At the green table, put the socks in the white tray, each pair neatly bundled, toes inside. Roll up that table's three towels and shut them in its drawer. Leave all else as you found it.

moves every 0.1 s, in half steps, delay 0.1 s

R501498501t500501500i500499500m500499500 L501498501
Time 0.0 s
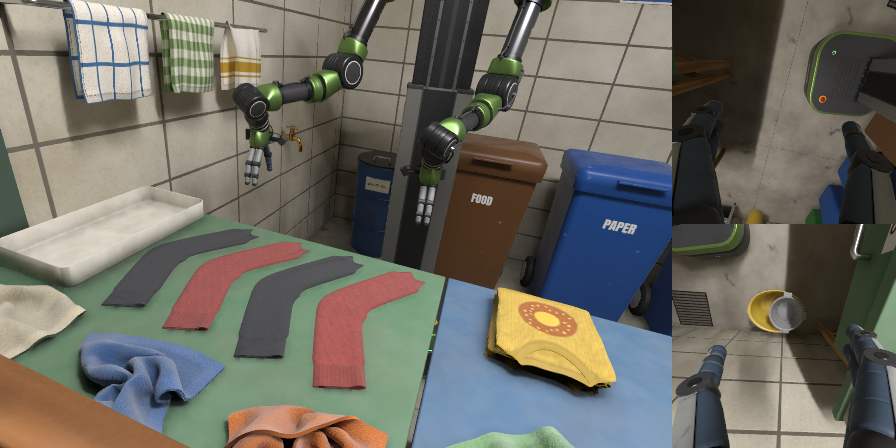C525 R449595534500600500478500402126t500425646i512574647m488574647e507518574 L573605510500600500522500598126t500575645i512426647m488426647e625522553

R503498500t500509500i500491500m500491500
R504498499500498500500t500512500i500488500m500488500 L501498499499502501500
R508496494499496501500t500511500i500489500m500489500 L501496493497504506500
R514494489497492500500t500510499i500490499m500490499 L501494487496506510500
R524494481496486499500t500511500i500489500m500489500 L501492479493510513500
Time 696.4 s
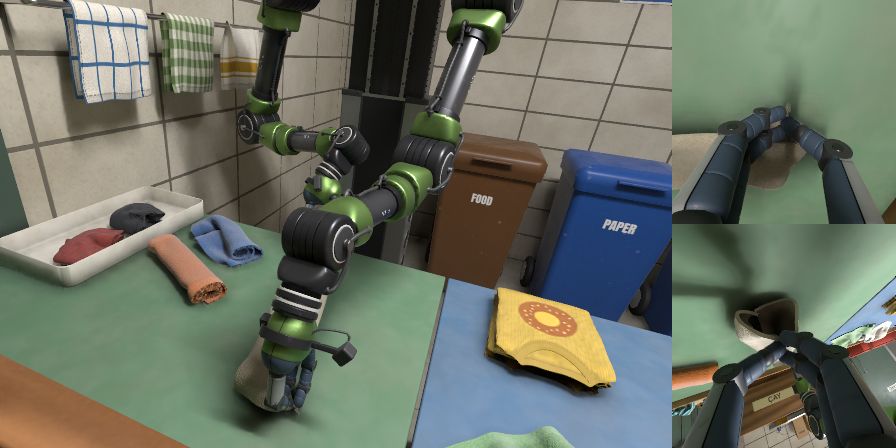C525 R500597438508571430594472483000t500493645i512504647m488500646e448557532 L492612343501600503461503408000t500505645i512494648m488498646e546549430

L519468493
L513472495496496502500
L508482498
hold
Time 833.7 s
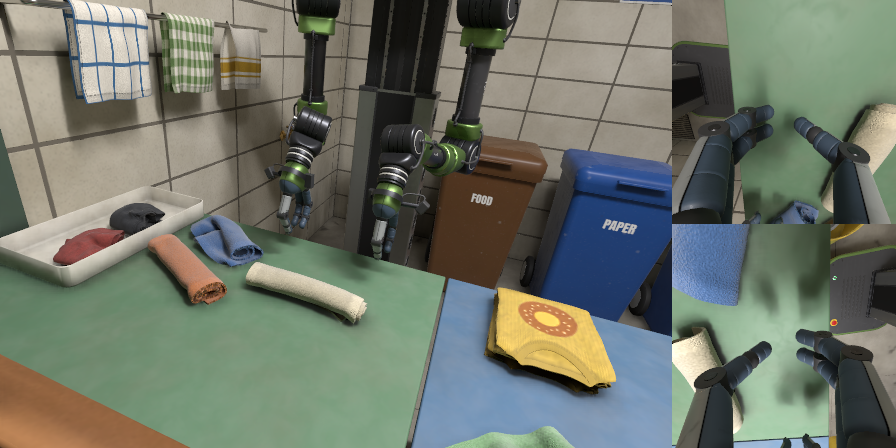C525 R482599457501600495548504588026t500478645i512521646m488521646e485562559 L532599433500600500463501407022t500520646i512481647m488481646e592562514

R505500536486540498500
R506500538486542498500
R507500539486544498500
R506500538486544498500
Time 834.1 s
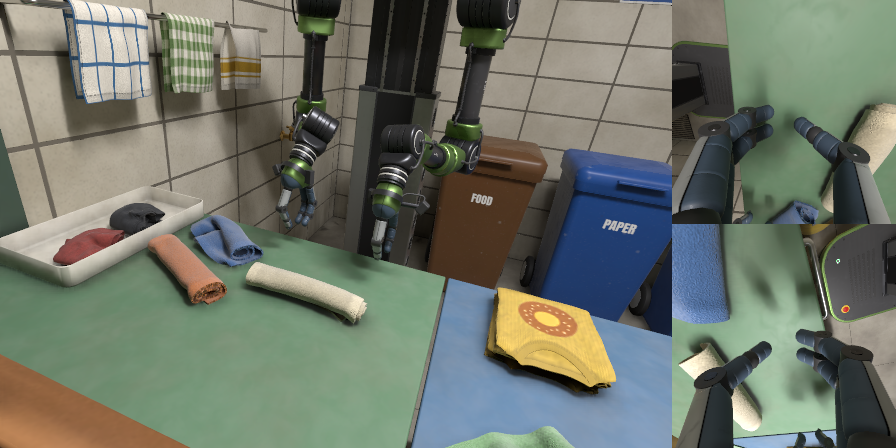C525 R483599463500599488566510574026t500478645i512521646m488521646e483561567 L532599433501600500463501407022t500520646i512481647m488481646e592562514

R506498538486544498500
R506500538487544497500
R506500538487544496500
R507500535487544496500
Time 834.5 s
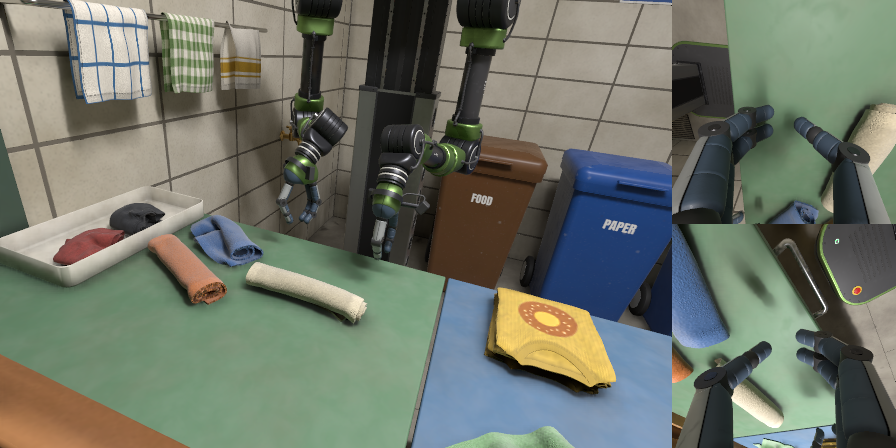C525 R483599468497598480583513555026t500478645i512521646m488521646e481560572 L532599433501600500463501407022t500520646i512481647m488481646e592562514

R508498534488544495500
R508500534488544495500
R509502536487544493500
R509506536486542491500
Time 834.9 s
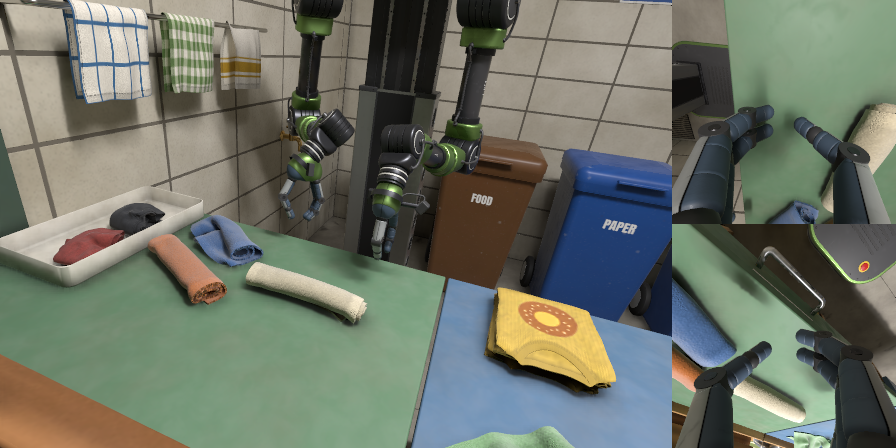C525 R485599473495596474594514532026t500478645i512521646m488521646e477559575 L532599433501600500463501407022t500520646i512481647m488481646e592562514

R509510536485542488500
R508512537484542486500
R508514538481542485500
R510516537480542483500
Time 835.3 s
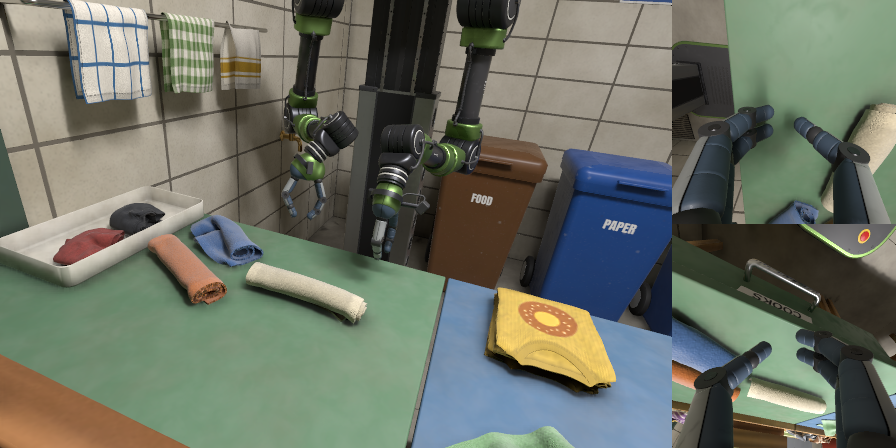C525 R486601479494594467599509508026t500478645i512521646m488521646e474557578 L532599433501600500463501407022t500520646i512481647m488481646e592562514

R509520536480542483500
R509522536480542483500
R508522534478542484500
R510524533478542484500
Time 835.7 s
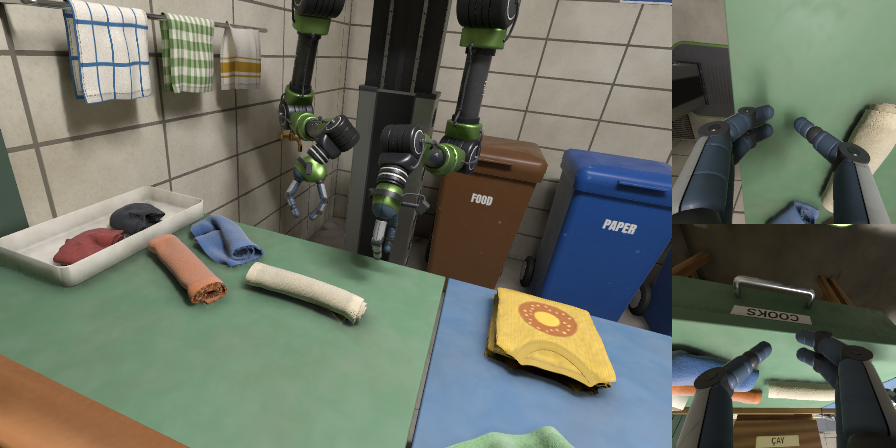C525 R487604484494590457599499484026t500478645i512521646m488521646e469555582 L532599433501600500463501407022t500520646i512481647m488481646e592562514

R511524530478544484500
R508524529480544483500
R508524525482544482500
R507522523483542484500
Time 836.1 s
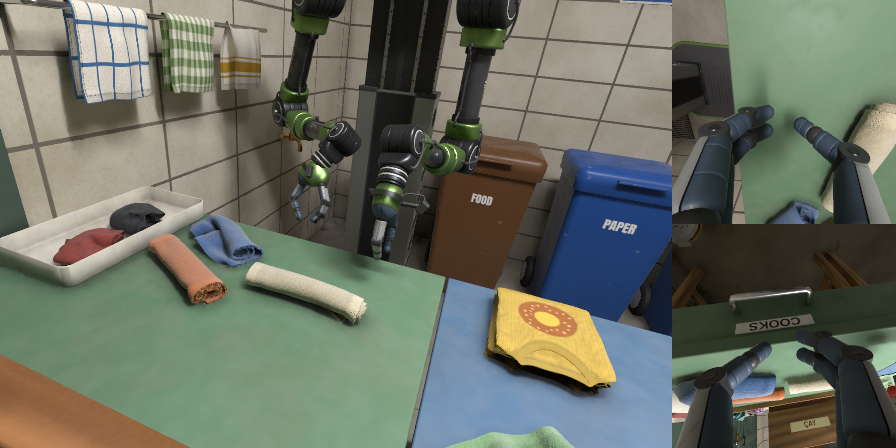C525 R489608489490585449591487461026t500478645i512521646m488521646e465554584 L532599433501600500463501407022t500520646i512481647m488481646e592562514

R508522520485542483500
R507522519487542484500
R508522516488542481500
R507522514489540479500
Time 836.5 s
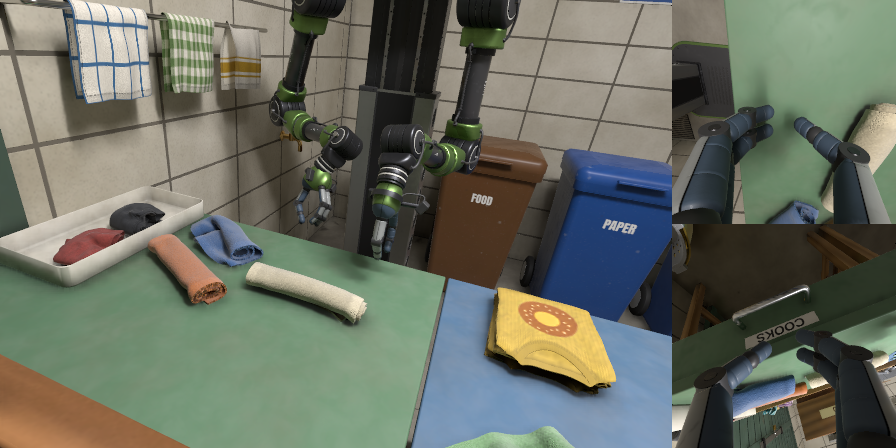C525 R490612492485582445578475443026t500478645i512521646m488521646e463554583 L532599433501600500463501407022t500520646i512481647m488481646e592562514

R507522514486540478500
R507524514485538476500
R507524514485538476500
R506524512483536475500
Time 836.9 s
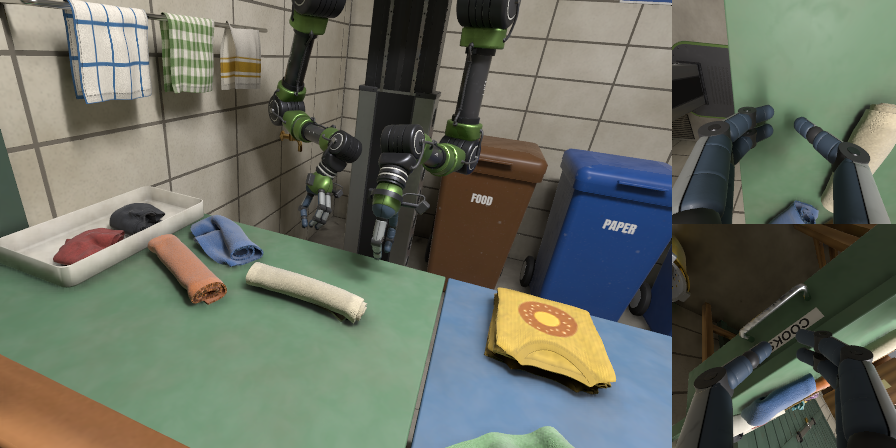C525 R491616494483579442560461430026t500478645i512521646m488521646e462553584 L532599433501600500463501407022t500520646i512481647m488481646e592562514

R506524512483536475500
R506526512481534476500
R506526512481532476500
R507526510479532477500
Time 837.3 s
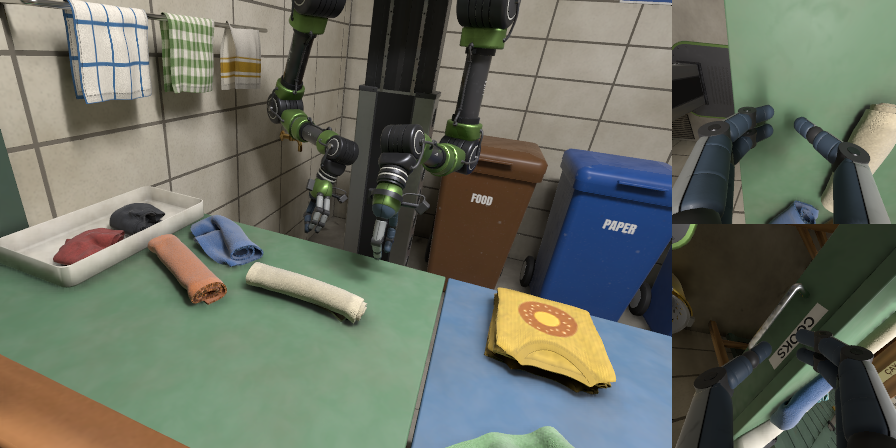C525 R492620495482576437539447425026t500478645i512521646m488521646e460552586 L532599433501600500463501407022t500520646i512481647m488481646e592562514

R506526508480532479500
R506526508479530481500
R505526506480530483500
R505526504480528483500
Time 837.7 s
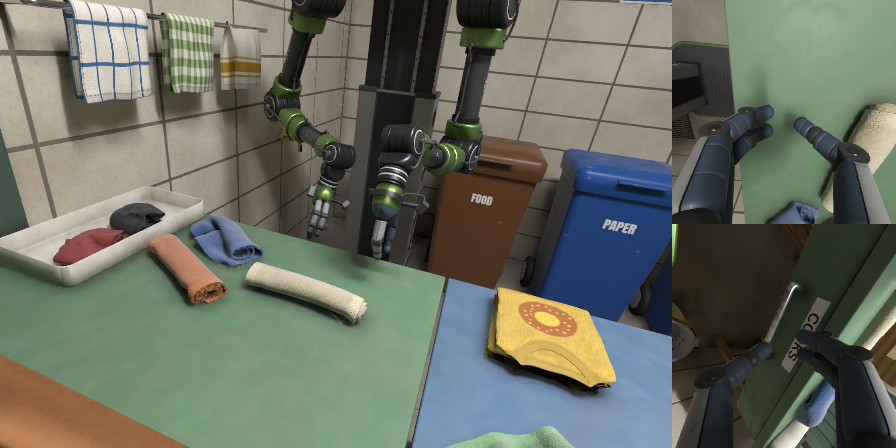C525 R492624496478570432520435427026t500478645i512521646m488521646e457550587 L532599433501600500463501407022t500520646i512481647m488481646e592562514

R504526503483528484500
R503524501484526486500
R501524497486524485500
R501524493486524485500
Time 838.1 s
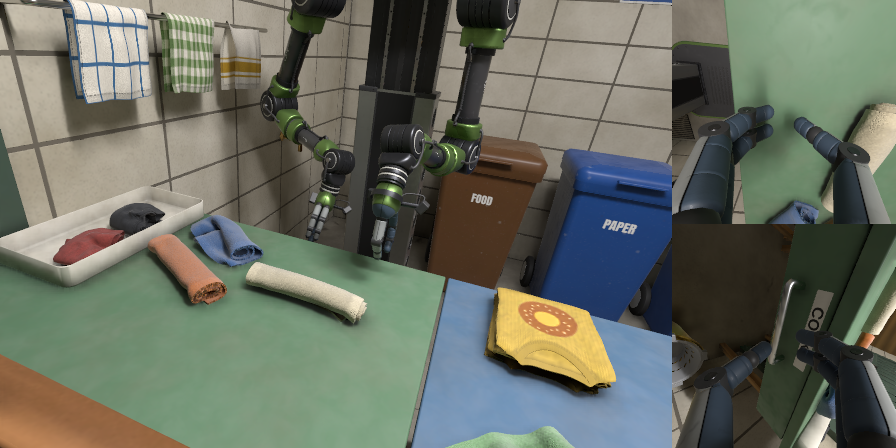C525 R493628496473565429503427432026t500478645i512521646m488521646e456550585 L532599433501600500463501407022t500520646i512481647m488481646e592562514

R497524490486522485500
R498524487486518485500
R495522487486516485500
R495520487486514485500
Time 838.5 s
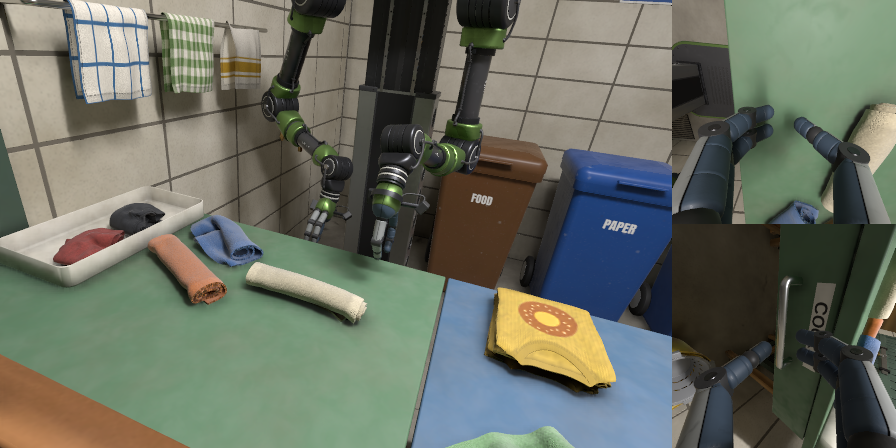C525 R492632494470562427489422438026t500478645i512521646m488521646e457551586 L532599433501600500463501407022t500520646i512481647m488481646e592562514

R495518487487512489500
R496516488490508489500
R497512490492506493500
R498508492495504494500
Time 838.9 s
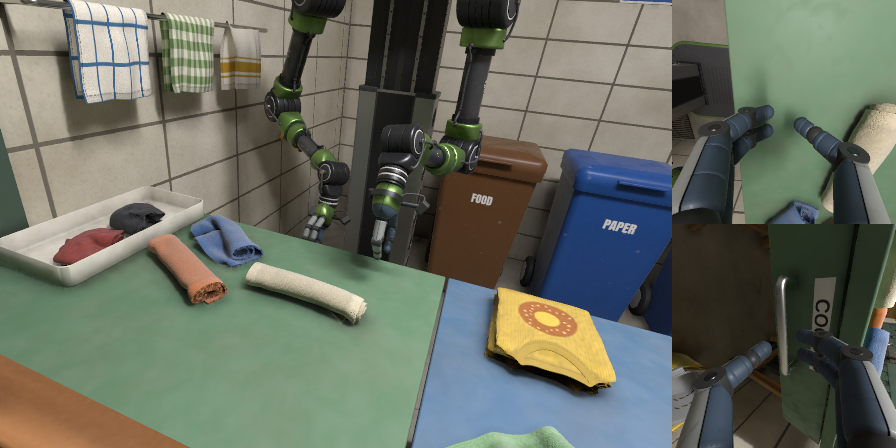C525 R491635492470559425481419444026t500478645i512521646m488521646e459551587 L532599433501600500463501407022t500520646i512481647m488481646e592562514

R498506496
R499504498498502496500
hold
hold
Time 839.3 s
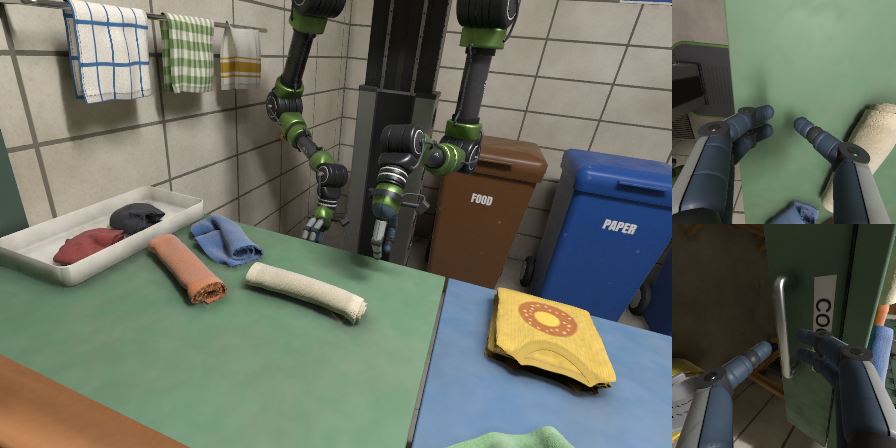C525 R491636491470559425478419445026t500478645i512521646m488521646e460551587 L532599433501600500463501407022t500520646i512481647m488481646e592562514

hold
R501502497
R499504494
R494510485
R492516480
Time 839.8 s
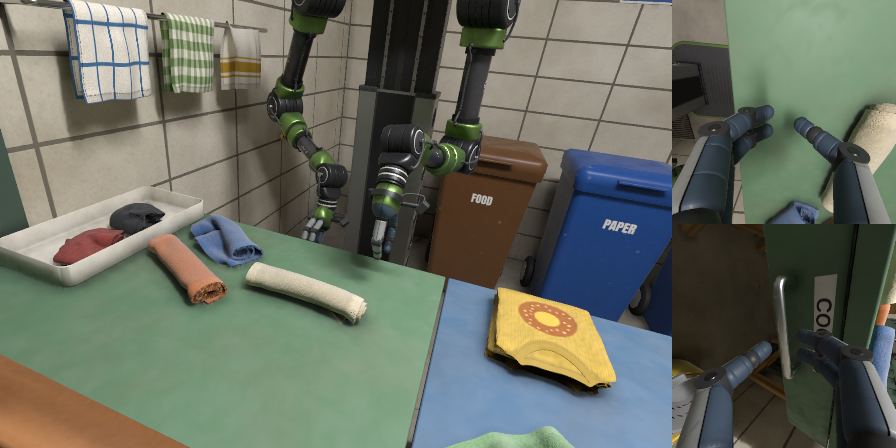C525 R491636490470559425478419446026t500478645i512521646m488521646e462551587 L532599433501600500463501407022t500520646i512481647m488481646e592562514

R489522474
R490524471
R489524470
R489524470
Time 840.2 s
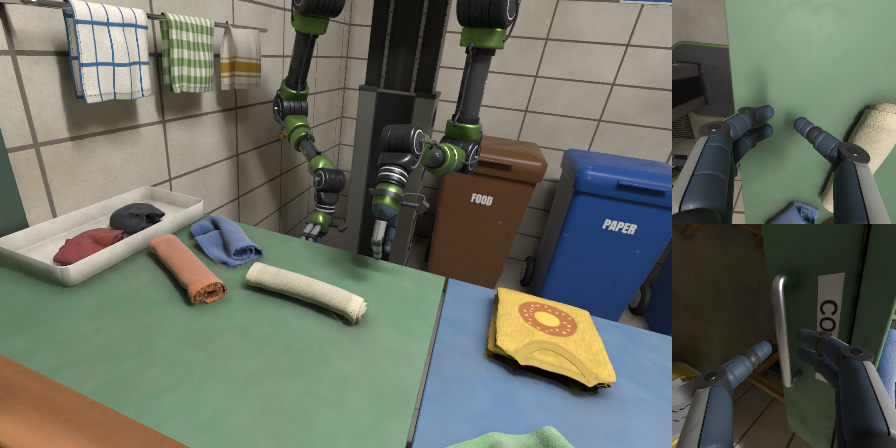C525 R489640486470559425478419445026t500478645i512521646m488521646e468553586 L532599433501600500463501407022t500520646i512481647m488481646e592562514

R489524470
R490522471
R491518478
R494512483
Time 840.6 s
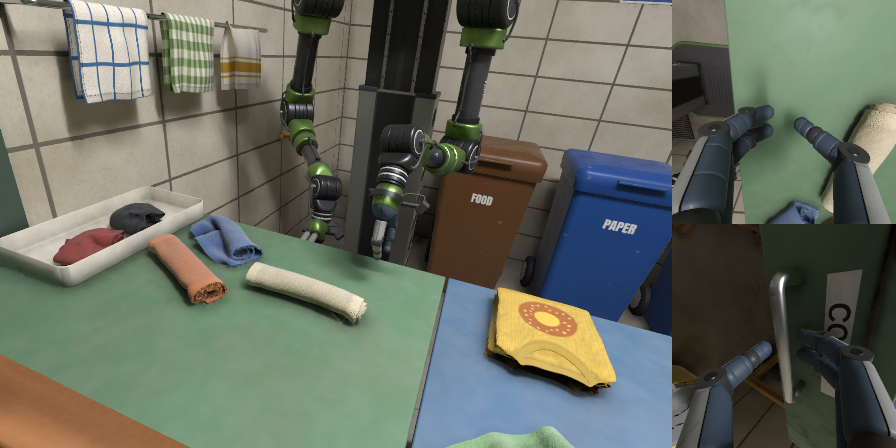C525 R487644481470559425478419446026t500478645i512521646m488521646e473555584 L532599433501600500463501407022t500520646i512481647m488481646e592562514

hold
hold
R500502500
hold
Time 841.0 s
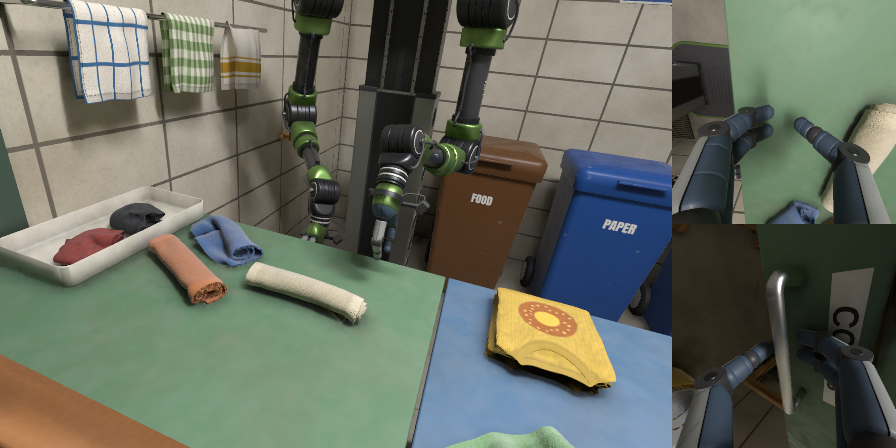C525 R486645479470559425478419446026t500478645i512521646m488521646e474556583 L532599433501600500463501407022t500520646i512481647m488481646e592562514

hold
hold
Rt500504500i500495500m500496500
hold
Rt500504500m500496500
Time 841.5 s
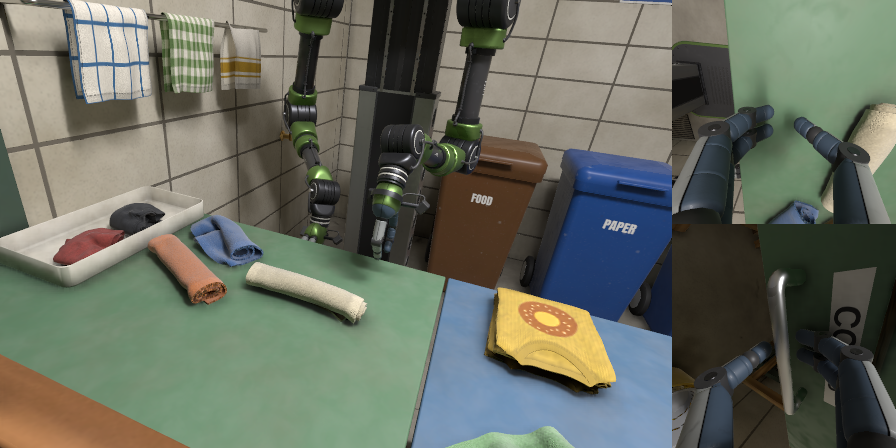C525 R486645479470559425478419445023t500479645i512519647m488519646e474556583 L532599433501600500463501407022t500520646i512481647m488481646e592562514

Rt500504500i500495500m500496500
Rt500504500i500495500m500496500
Rt500504500i500495500m500496500
Rt500504500i500495500m500496500
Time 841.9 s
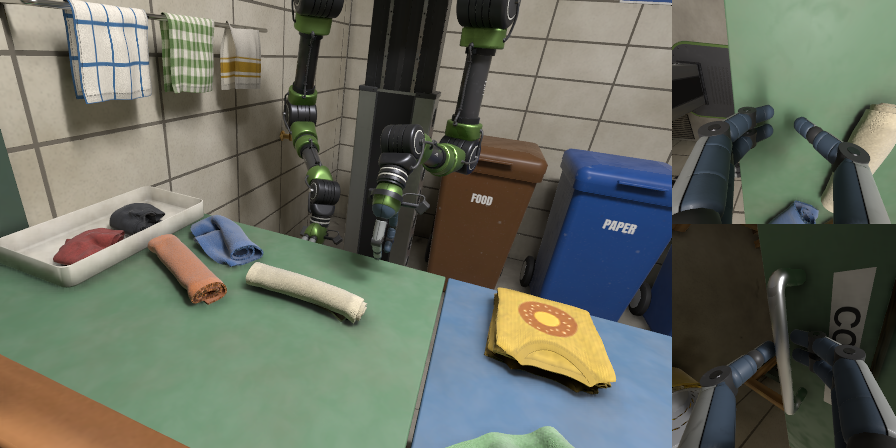C525 R486645479470559425478419445013t500484645i512514647m488515646e474556583 L532599433501600500463501407022t500520646i512481647m488481646e592562514

Rt500504500i500495500m500496500
Rt500504500i500495500m500496500
Rt500504500i500495500m500496500
Rt500504500i500495500m500496500
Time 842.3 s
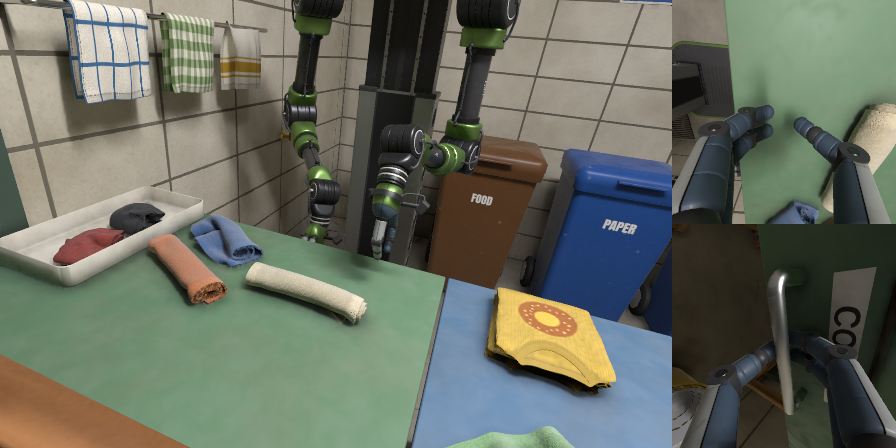C525 R486645479470559425478419445003t500489645i512508647m488510646e474556583 L532599433501600500463501407022t500520646i512481647m488481646e592562514

Rt500504500m500495500
Rt500499500m500495500
Rt500510495i500492496m500493497
Rt500521488i500484491m500486492
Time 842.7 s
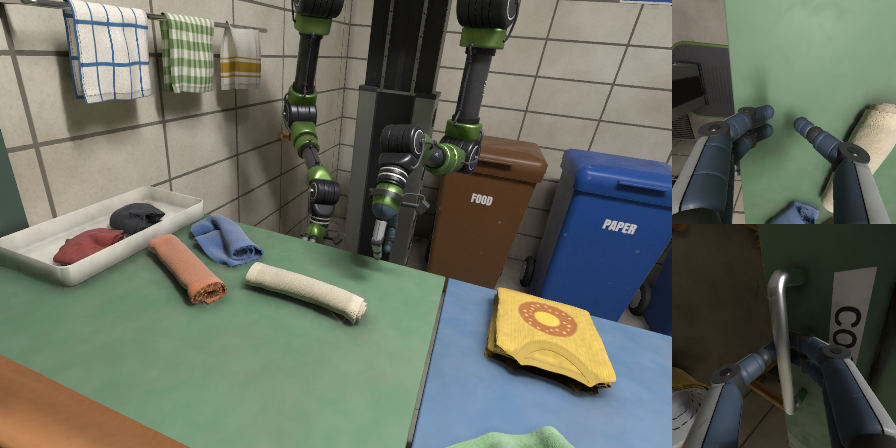C525 R486645479470559425478419445000t500490646i512505647m488506647e474556583 L532599433501600500463501407022t500520646i512481647m488481646e592562514

R501498502t500529482i500478487m500480488
Rt500526483m500482489
hold
Rt500524485
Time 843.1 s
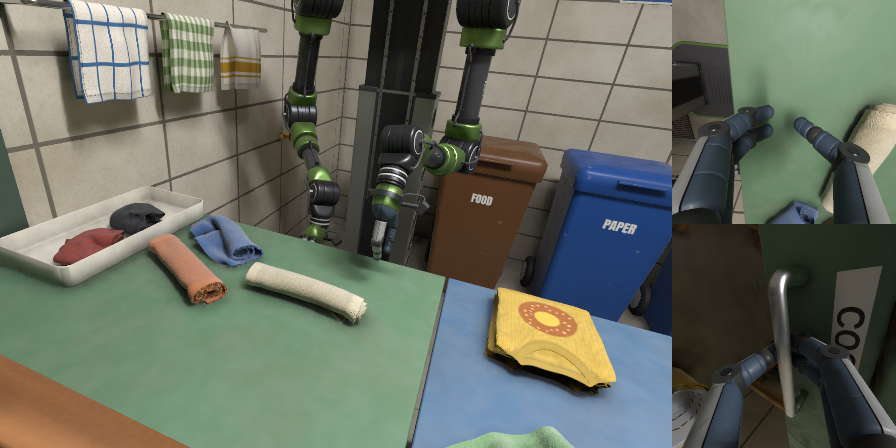C525 R486646479470559425478419445000t500495643i512501645m488502644e474556582 L532599433501600501463501407022t500520646i512481647m488481646e592562514

Rm500484491
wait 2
R503492505
R504492507
R505494511
R506494512
R507494519
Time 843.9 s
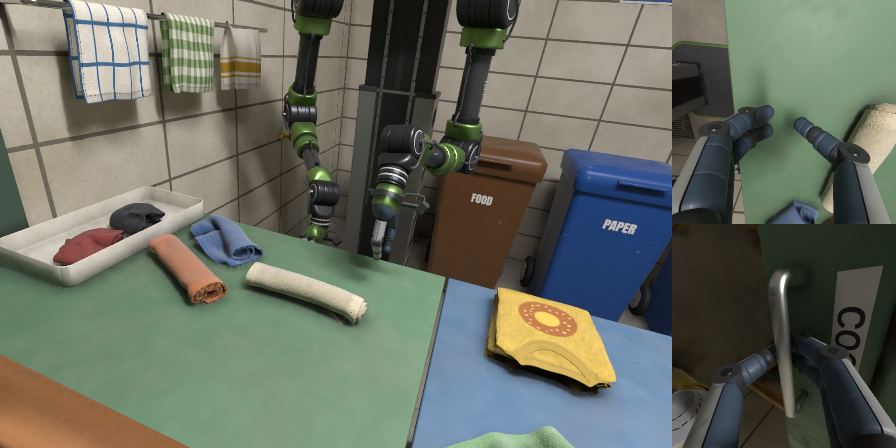C525 R486646479470559425478419445000t500495643i512501645m488502644e474556582 L532599433501600501463501407022t500520646i512481647m488481646e592562514

R510494524
R513494529
R514496536502500499500
R516496539504500498500
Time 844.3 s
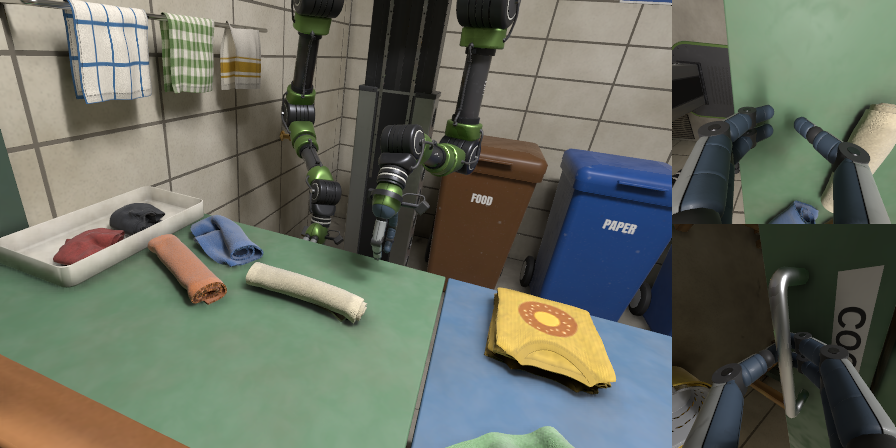C525 R488646483470559425478419445000t500496643i512501645m488502644e471555584 L532599433501600501463501407022t500520646i512481647m488481646e592562514

R518494545506500499500
R519494546508500498500t500522486i500481489
R518494549510500497500
R518494547509500495500
